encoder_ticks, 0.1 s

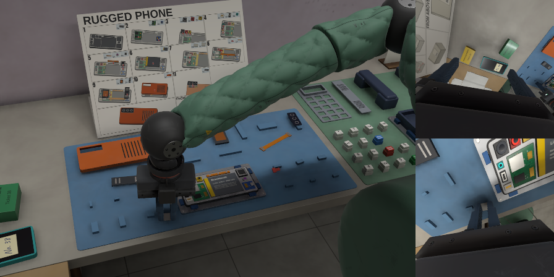R joints 107 27 -112 118 -83 71 -71, 623 16 774, 0 0 -100, -37 -93 0, 14. L joints 109 59 -94 96 -79 101 -143, 784 424 997, 0 0 -100, 0 -100 0, 110. Torso joints 465. Camera 34 266 1506, 67 -38 -64, -47 -88 4
3263,2356,779,3389,1102,2854,1235,14,3286,2723,979,3141,1143,3195,425,110,465

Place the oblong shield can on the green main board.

3266,2357,782,3390,1106,2857,1235,10,3286,2723,979,3141,1143,3195,426,110,465
